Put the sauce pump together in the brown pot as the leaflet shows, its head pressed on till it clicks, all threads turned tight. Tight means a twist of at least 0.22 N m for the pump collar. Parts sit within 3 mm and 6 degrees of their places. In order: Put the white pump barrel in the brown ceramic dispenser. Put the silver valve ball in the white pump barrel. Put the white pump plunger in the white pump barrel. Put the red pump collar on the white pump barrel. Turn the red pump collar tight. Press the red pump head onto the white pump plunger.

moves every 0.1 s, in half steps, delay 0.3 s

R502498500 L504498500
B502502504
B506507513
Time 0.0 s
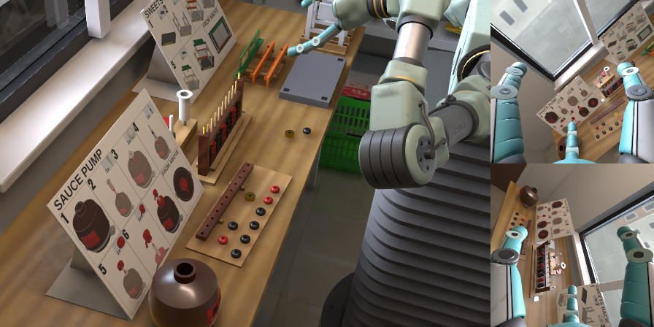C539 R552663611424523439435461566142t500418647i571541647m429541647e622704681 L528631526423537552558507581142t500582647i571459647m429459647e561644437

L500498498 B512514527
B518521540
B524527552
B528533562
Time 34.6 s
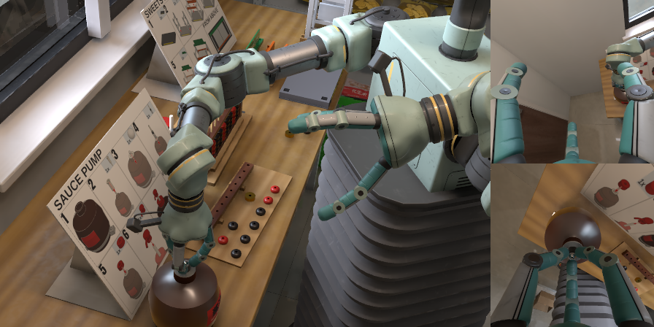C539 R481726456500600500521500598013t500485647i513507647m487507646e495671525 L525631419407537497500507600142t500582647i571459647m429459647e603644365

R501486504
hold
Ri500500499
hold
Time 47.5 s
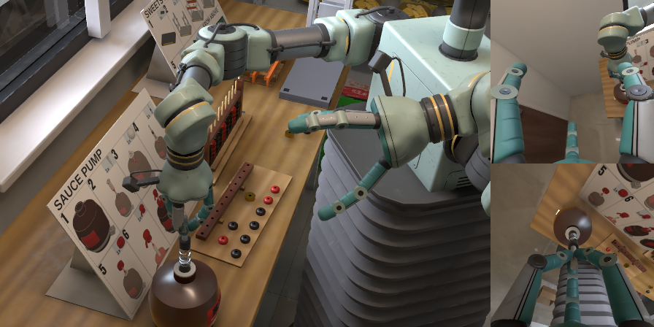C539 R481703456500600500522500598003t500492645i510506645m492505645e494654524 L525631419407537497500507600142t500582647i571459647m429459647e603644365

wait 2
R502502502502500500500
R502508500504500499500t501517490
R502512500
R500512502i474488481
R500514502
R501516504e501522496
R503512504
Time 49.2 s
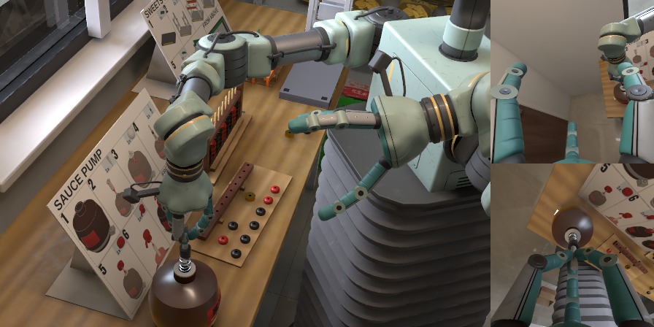C539 R481709455501600502522498598003t500493645i510506645m491506645e495658523 L525631419407537497500507600142t500582647i571459647m429459647e603644365

R502556502
R502544502
R502530502
R501516504
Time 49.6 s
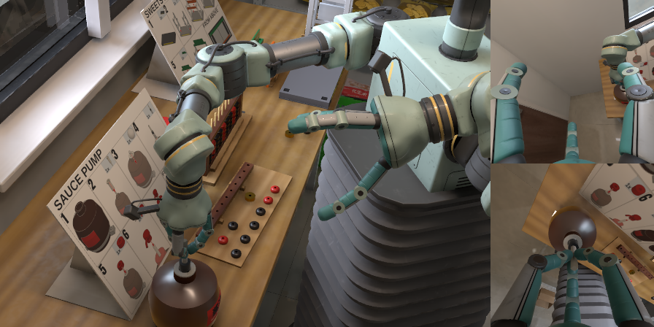C539 R481719455501600502522498598003t500493645i510506645m491506645e495664523 L525631419407537497500507600142t500582647i571459647m429459647e603644365

hold
hold
hold
hold
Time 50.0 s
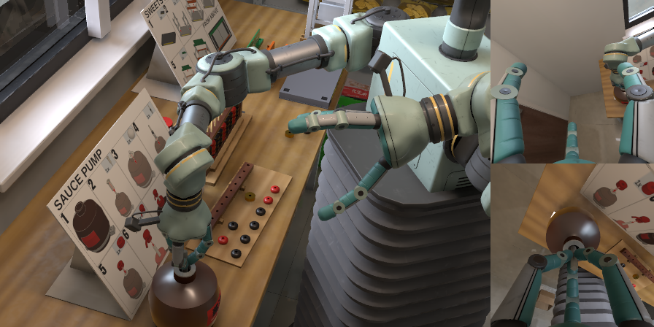C539 R481725455501600502522498598003t500493645i510506645m491506645e495669523 L525631419407537497500507600142t500582647i571459647m429459647e603644365

R503494504t501512493i480490487m520492487
R502492502t500504498i493496497m507497497
R502482502t500499500i501500500m499500500
R502472502498500500500t500498500i502501500m498501500
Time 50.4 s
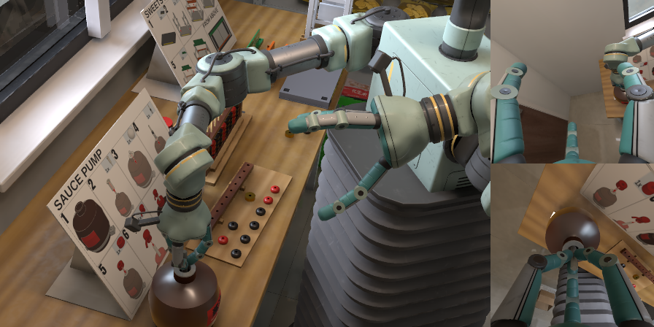C539 R481725455501600502522498598003t500493645i510506645m491506645e495669523 L525631419407537497500507600142t500582647i571459647m429459647e603644365

R503458504t500497499i502502499m498502499
R501448504t500496499i503502499m497502499
R503446504498500500500t500490500i508505500m492505500
R503452504498500500500t500490501i506503501m493504501
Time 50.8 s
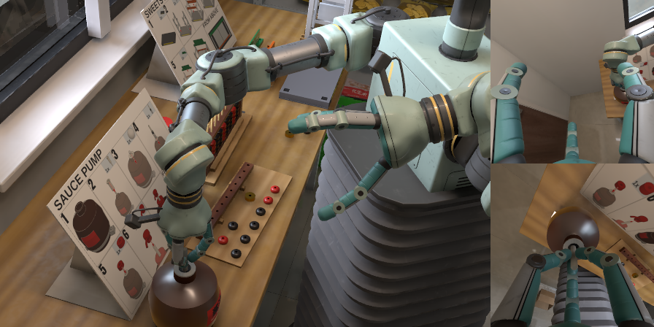C539 R481722455501600502522498598008t500490646i512507646m489507646e495668523 L525631419407537497500507600142t500582647i571459647m429459647e603644365

R503468504
hold
hold
hold
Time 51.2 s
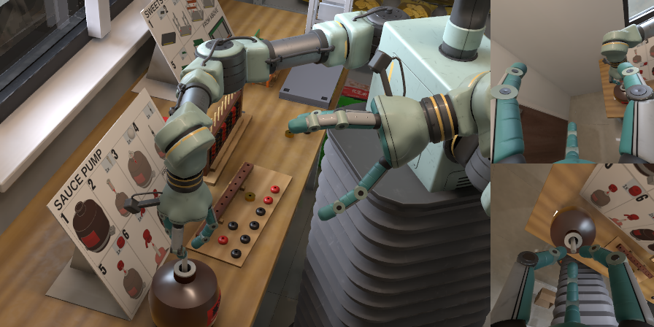C539 R481714455500600500522499598025t500480646i518511646m483511646e494662524 L525631419407537497500507600142t500582647i571459647m429459647e603644365

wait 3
R501482504498500502500t500491500i508504500m492504500e502500498
R497464509496500503500t500483500i515508500m484508500
R490442522493500507500
R480432536490498510500t500491500m491505500
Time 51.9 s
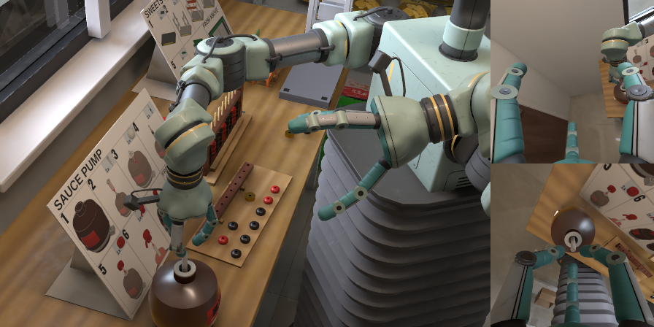C539 R481713455500600500522500598027t500478646i519511646m482511646e494661524 L525631419407537497500507600142t500582647i571459647m429459647e603644365

R467430556486498515500
R457434570485498519500
R450444584484498523500
R444454589484496525500
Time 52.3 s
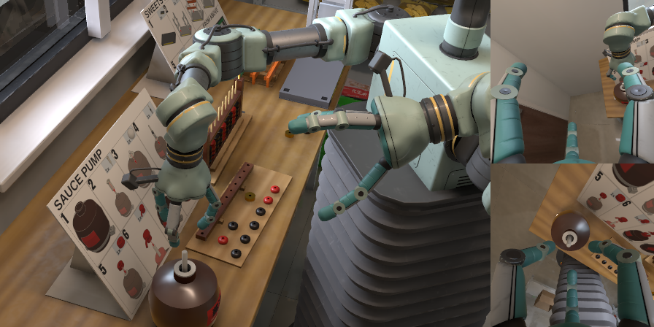C539 R479704459496600496521505598060t500462646i533519646m467519646e493658529 L525631418407537497500507600142t500582647i571459647m429459647e603644365

R443462595486496527500e487504612
R445470601489496528500
R448476611491496530500
R455480617495496529500
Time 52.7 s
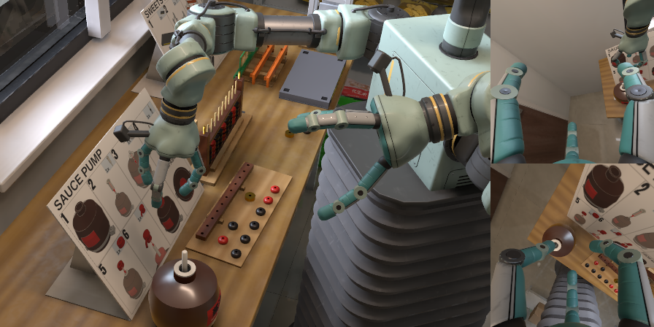C539 R469695472482597486518517597061t500461646i533519646m467519646e488654546 L525631419407537497500507600142t500582647i571459647m429459647e603644365

R463484626502494524500
R469488635507494519500
R474490645512492512500
R480494652516492507500e534496612
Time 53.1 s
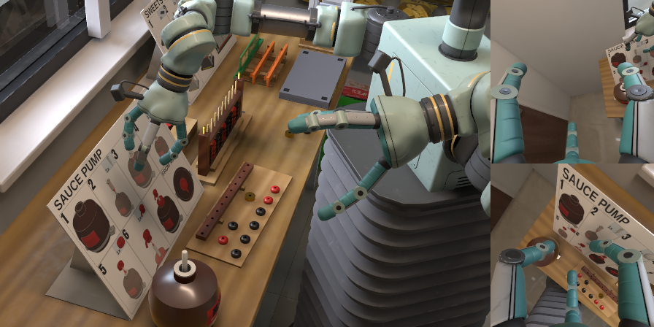C539 R460691491466592481512524596061t500461646i534519646m467519646e488655567 L525631419407537497500507600142t500582647i571459647m429459647e603644365

R484496655519492505500
R489498656521492504500
R495500657521492502500
R499502658521492502500
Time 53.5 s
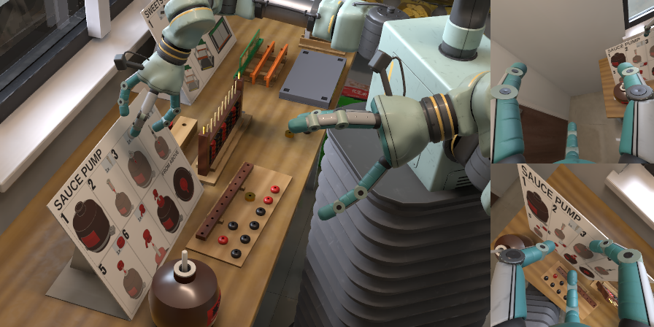C539 R455689516460590486505518598061t500461646i534519646m467519646e492653588 L525631419407537497500507600142t500582647i571459647m429459647e603644365

R503504660520492501500
R505506659522490500500
R505512659522490498500
R507520657522490498500
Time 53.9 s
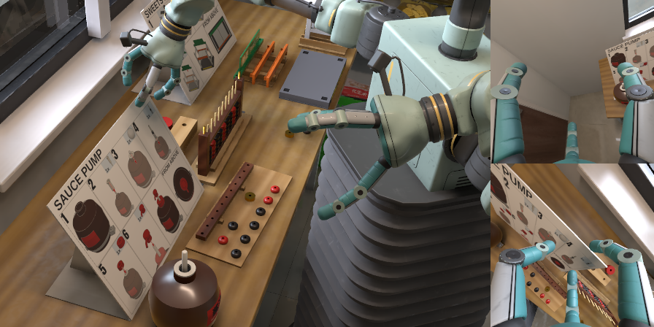C539 R453690543458591494500506600061t500461646i534519646m467519646e502652608 L525631419407537497500507600142t500582647i571459647m429459647e603644365

R507532655520492499500
R508546653520492497500
R507562645517492493500
R507576635514494485500
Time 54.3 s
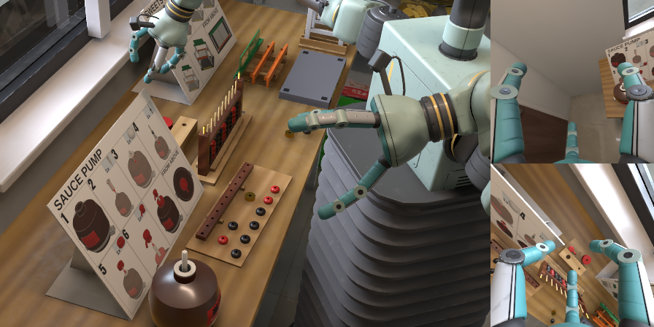C539 R454693571459591504494493600061t500461646i534519646m467519646e515652624 L525631419407537497500507600142t500582647i571459647m429459647e603644365

R504586615508494478500
R503592597503494473500
R503594575497494472500
R502592559495496472500
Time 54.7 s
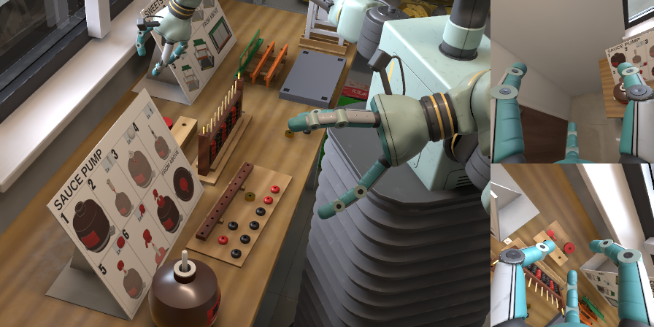C539 R455704596464593510489485598061t500461646i534519646m467519646e528656635 L525630419407537497500507600142t500582647i571459647m429459647e603644365

R502590544494496475500
R502590536492498477500
R501590528492498477500
R502592522492498479500
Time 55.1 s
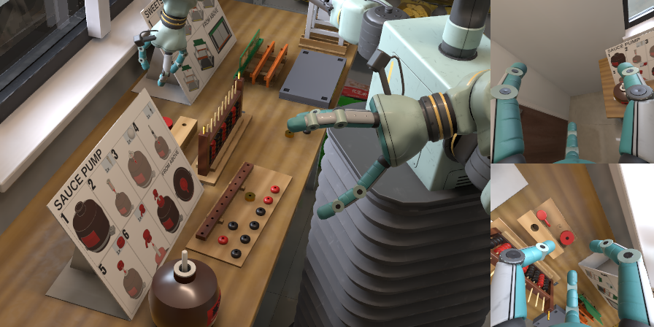C539 R455721609480598508483488598061t500461646i534519646m467519646e530660636 L525631419407537497500507600142t500582647i571459647m429459647e603644365

R500590514493498483500
R502584510494498487500
R501572504494500491500
R502558502497500492500
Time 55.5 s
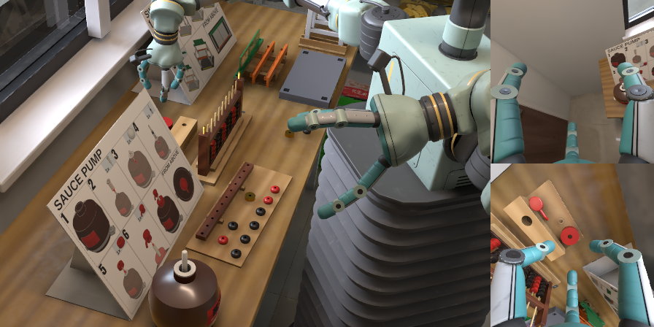C539 R455737614494600503480496598061t500461646i534519646m467519646e526664633 L525631419407537497500507600142t500582647i571459647m429459647e603644365

R502542500
R504528499
R502514500
hold
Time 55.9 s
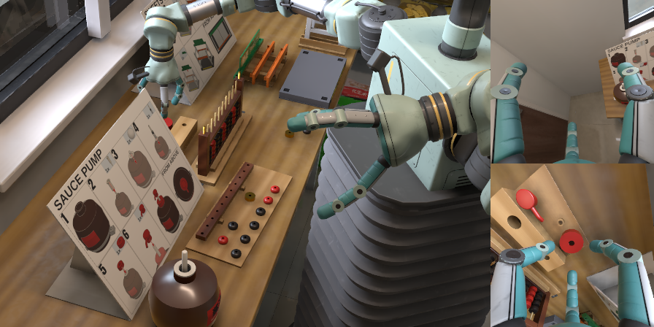C539 R455750615500600500480500598061t500461646i534519646m467519646e522669630 L525631419407537497500507600142t500582647i571459647m429459647e603644365

hold
hold
hold
hold
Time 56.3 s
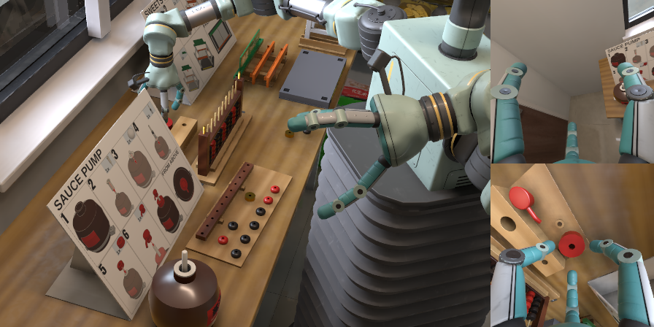C539 R455753615500600500480500598061t500461646i534519646m467519646e521671628 L525631419407537497500507600142t500582647i571459647m429459647e603644365

R504496497
R503496495
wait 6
R502514500
R502530500
R502542500
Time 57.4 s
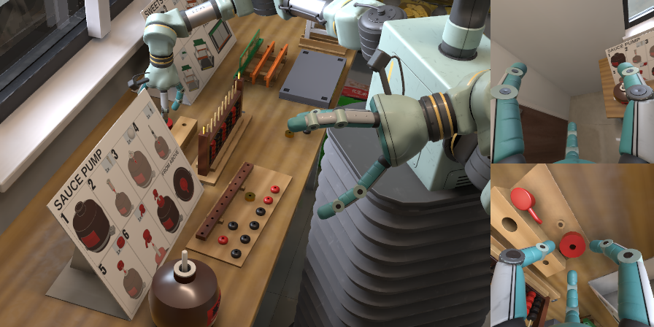C539 R455753614500600500480500598061t500461646i534519646m467519646e521671628 L525631419407537497500507600142t500582647i571459647m429459647e603644365

R502542500t500504500i497498500m503498500
R502534498t500508500i493496500m506496500
R504524499t500504499i494497499m506497499
R502512500t500502500i498499500m502499500
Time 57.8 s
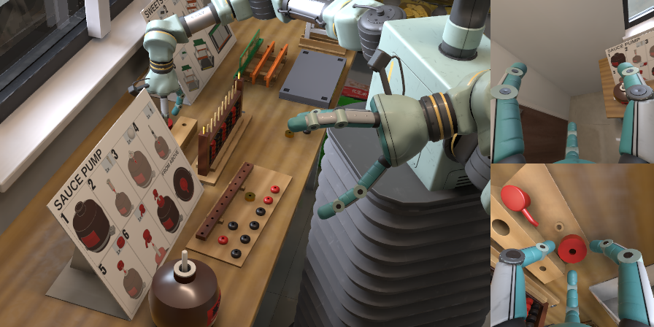C539 R455759614500600500480500598061t500461646i533519646m467519646e520673627 L525631419407537497500507600142t500582647i571459647m429459647e603644365

R504504499t500504500
Rt500503501
Rt500500501i499499500m501500500
Rt500505498i490494497m510494497
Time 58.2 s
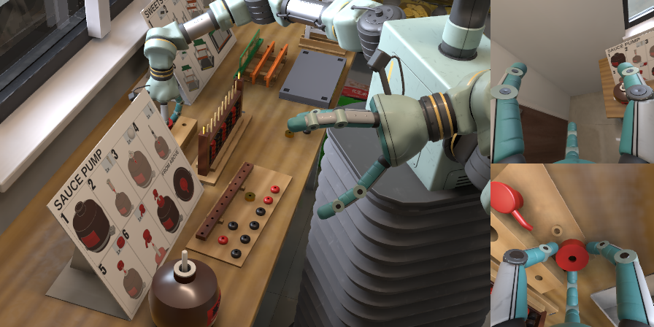C539 R455763615500600500480500598050t500467646i529517646m471517646e519675626 L525631419407537497500507600142t500582647i571459647m429459647e603644365

Rt500512495i482490493m517490493
Rt500516493i479488491m521488491
R502494500t500515494m520489492
R502480500t500514495
R502462500
R502438498501500504500
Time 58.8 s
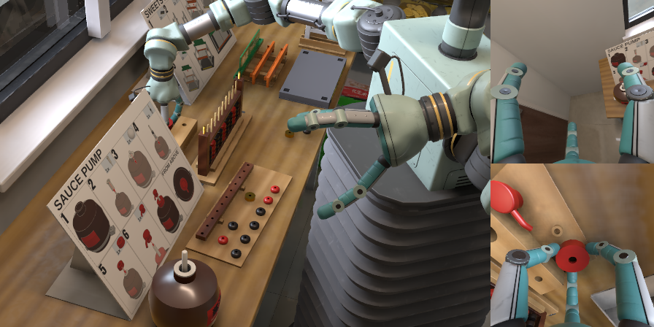C539 R456763614500600500480500598046t500470646i527516646m473515646e519676626 L525631419407537497500507600142t500582647i571459647m429459647e603644365

R503420495503498508500m519490492
R503410493504496511500
R505406491507496515500
R506408487507494517500
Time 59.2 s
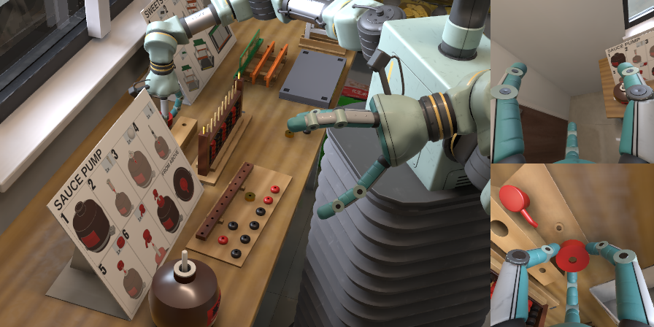C539 R455757614499600500480499598046t500470646i527516646m473515646e520673627 L525631419407537497500507600142t500582647i571459647m429459647e603644365

R505408483509492519500
R504410479509490519500
R506410475510488521500
R506410466512486520500
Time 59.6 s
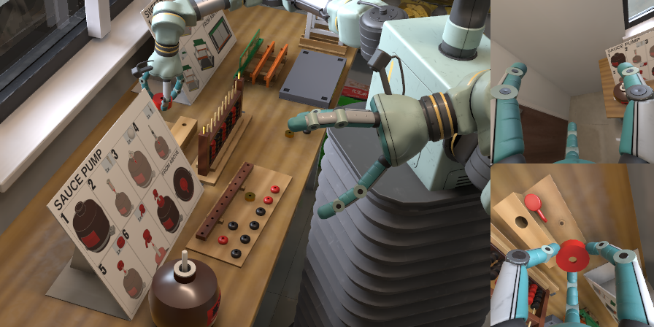C539 R456741613490599504477494597046t500470646i527516646m473516646e526667633 L525630419407537497500507600142t500582647i571459647m429459647e603644365

R507408460512482522500
R507406448512478522500
R509404435512474522500
R509402413511468518500
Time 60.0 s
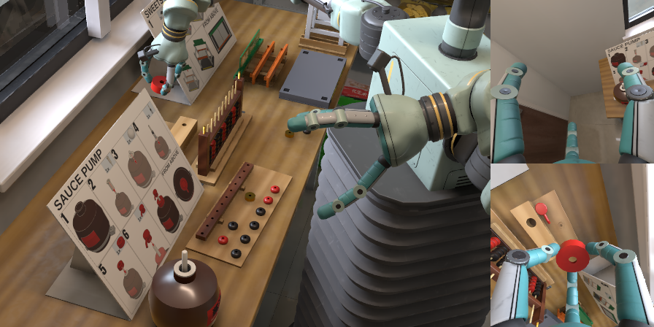C539 R456726608477597509471484594046t500470646i527516646m473516646e531662637 L525631419407537497500507600142t500582647i571459647m429459647e603644365

R510402393511462514500e465474476
R511410374510456508500e447468463
R513420364511450502500
R515434355510446498500
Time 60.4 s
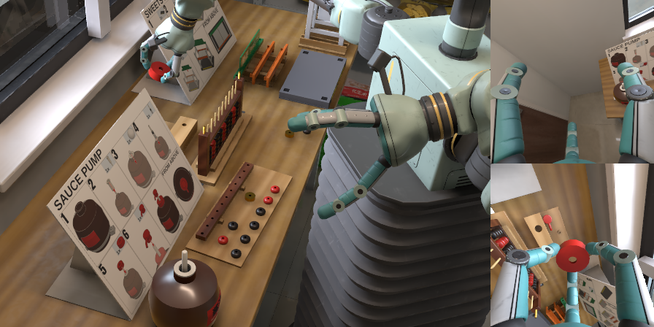C539 R457710596463592511459473587046t500470646i527516646m473516646e531659637 L525630419407537497500507600142t500582647i571459647m429459647e603644365

R518444349510444496500
R522456346508442499500
R526466345508442499500
R528476345508442501500
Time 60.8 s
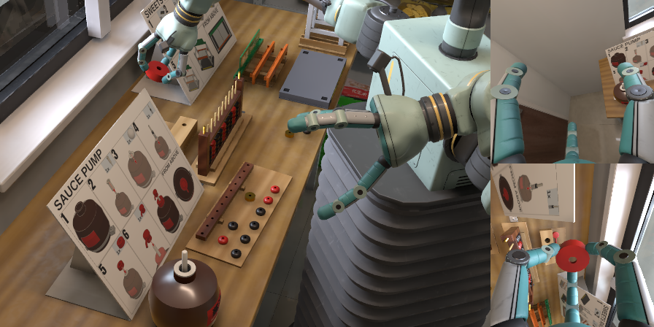C539 R458697573459591505436468569046t500470646i527516646m473516646e521654630 L525631419407537497500507600142t500582647i571459647m429459647e603644365

R529484343508442501500
R529492343508442501500
R532496344506442501500
R532502348504446501500
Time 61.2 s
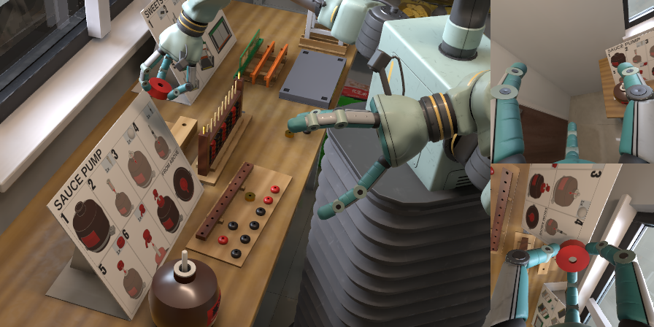C539 R462691545460591496416465541046t500470646i527516646m473516646e508648616 L525631419407537497500507600142t500582647i571459647m429459647e603644365

R535506352504450501500
R533510360506454497500
R530512369507460491500
R528514379510466486500
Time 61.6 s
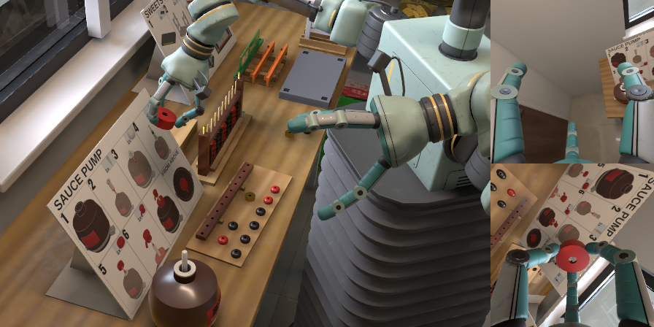C539 R467691518462592487407463510046t500470646i527516646m473516646e497645598 L525631419407537497500507600142t500582647i571459647m429459647e603644365

R525514388509472482500
R523514401511476482500e484506387
R521514409511480482500
R518514420511482484500
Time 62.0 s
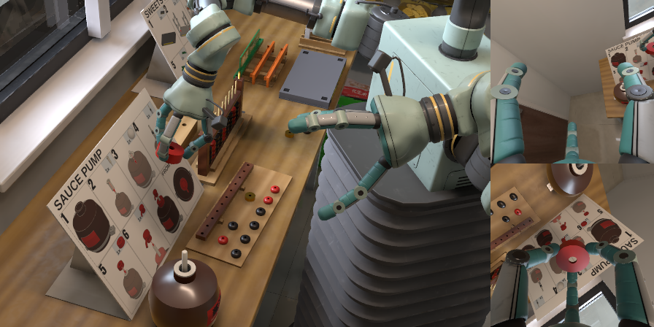C539 R472694495471594483406469486046t500470646i527516646m473516646e491644577 L525631419407537497500507600142t500582647i571459647m429459647e603644365

R517514424511486484500
R516516430512488486500
R517518432510490486500i479490492m520491492
R515522434510492488500
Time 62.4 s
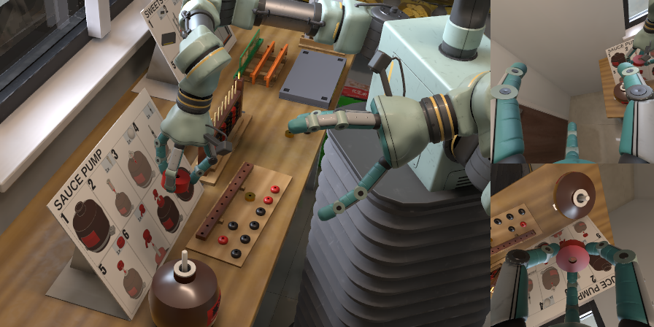C539 R476697478484598488406481472046t500470646i527516646m473516646e489644558 L525631419407537497500507600142t500582647i571459647m429459647e603644365

R515526436510494488500
R514532439508494488500
R514536443508496490500
R511542458507498493500
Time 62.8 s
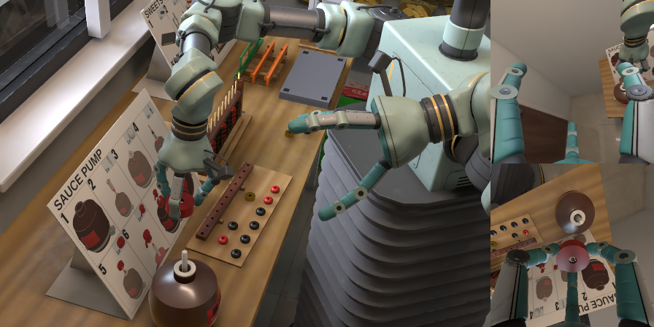C539 R479701466493600494406491466046t500470646i527516646m473516646e490644542 L525631419407537497500507600142t500582647i571459647m429459647e603644365

R509544472505498495500
R504538487
R504528497
R500514502
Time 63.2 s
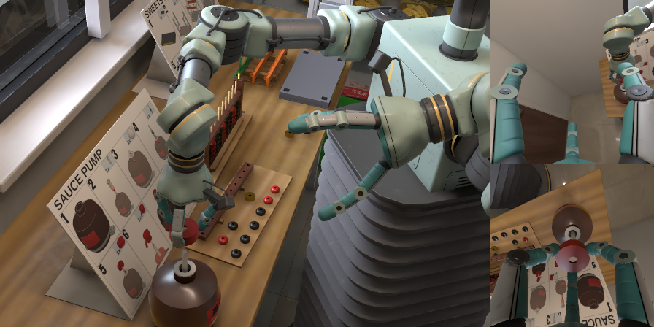C539 R481708457499600499407499464046t500470646i527516646m473516646e494647528 L525631418407537497500507600142t500582647i571459647m429459647e603644365

hold
hold
hold
hold
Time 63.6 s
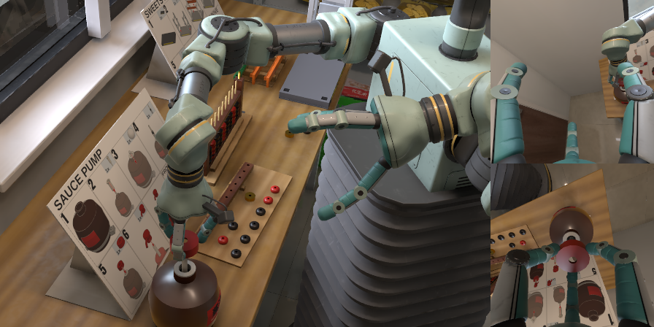C539 R481713455500600500407500463046t500470646i527516646m473516646e494651525 L525631419407537497500507600142t500582647i571459647m429459647e603644365

hold
R503498506
R503498508
hold
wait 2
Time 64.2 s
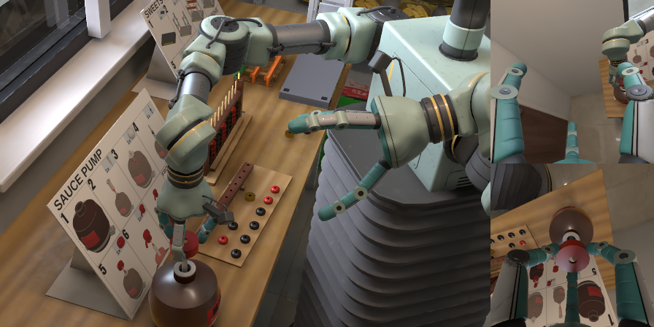C539 R481713455500600500407500463046t500470646i527516646m473516646e494651525 L525631419407537497500507600142t500582647i571459647m429459647e603644365

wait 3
R503508504e500520500
R503518504498500500500e499526504
R503526504
R501526504
R501520504
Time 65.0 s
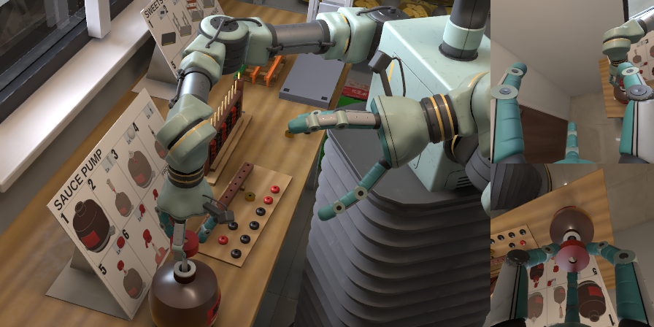C539 R481713456500600500407499463046t500470646i527516646m473516646e494652526 L525631419407537497500507600142t500582647i571459647m429459647e603644365

R501516504498500502500
R503516504
R503516504
R503512504
